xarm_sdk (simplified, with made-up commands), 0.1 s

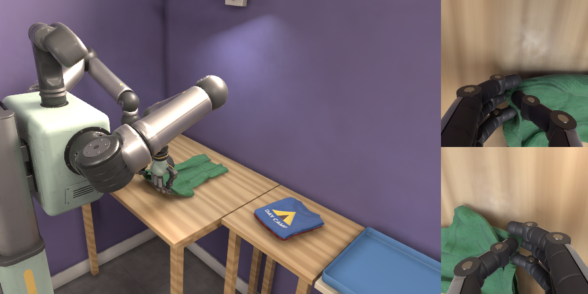R 420 7 64, 17 0 -99, -99 0 -17, 0, tips 0 -4 143, 23 0 144, 0 12 148, -23 2 144. L 423 189 65, 16 0 -99, 99 0 16, 0, tips 0 5 143, 23 -2 144, 0 -13 148, -23 -3 144. Base. Camera -242 -913 788, 65 63 -43, 71 -70 6
right.set_servo_cartesian([420.2, 6.7, 64.3, -170.4, 0.2, -89.8])
right.set_gripper_position(0)
right.move_thumb(0.0, -4.2, 142.9)
right.move_index(23.0, 0.3, 143.9)
right.move_middle(0.0, 12.2, 148.3)
right.move_ring(-23.0, 2.0, 144.4)
left.set_servo_cartesian([423.0, 189.2, 64.6, 170.7, -0.1, 90.2])
left.set_gripper_position(0)
left.move_thumb(0.0, 5.0, 142.6)
left.move_index(23.0, -1.7, 143.8)
left.move_middle(0.0, -12.7, 147.8)
left.move_ring(-23.0, -3.1, 144.3)
base.move(0.0, 0.0, 0.0)

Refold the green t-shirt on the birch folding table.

right.set_servo_cartesian([401.8, 7.4, 51.6, -172.5, -0.1, -89.8])
right.move_thumb(0.0, 2.8, 139.5)
right.move_index(23.0, 1.0, 143.9)
right.move_middle(0.0, -0.8, 143.3)
right.move_ring(-23.0, 1.4, 144.3)
left.set_servo_cartesian([404.6, 190.0, 51.7, 172.9, -0.4, 90.1])
left.move_thumb(0.0, -1.9, 139.4)
left.move_index(23.0, -2.3, 143.5)
left.move_middle(0.0, -2.2, 144.2)
left.move_ring(-23.0, -2.1, 143.9)
